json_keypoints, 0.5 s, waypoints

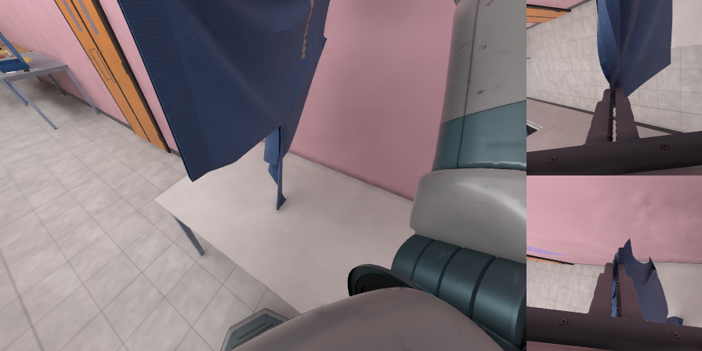R 750 -530 1637, 65 -8 -76, -71 -43 -56, 6. L 429 -20 1636, 48 30 -82, -70 -43 -57, 5. Base. Head -24 46. Camera 129 -36 1563, 63 -28 -72, -41 -91 0
{"right": {"points": [671.7, -521.0, 1727.7, 758.9, -524.6, 1644.2, 740.2, -535.9, 1629.4]}, "left": {"points": [370.5, -55.4, 1734.5, 419.7, -25.0, 1628.6, 437.5, -14.1, 1643.0]}, "base": [0.0, 0.0, 0.000], "head": [-0.421, 0.798]}

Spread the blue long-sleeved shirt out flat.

{"right": {"points": [671.6, -520.9, 1743.3, 759.3, -524.5, 1660.4, 740.1, -536.2, 1645.1]}, "left": {"points": [370.2, -55.9, 1750.0, 421.4, -24.0, 1645.8, 435.4, -15.4, 1657.2]}}
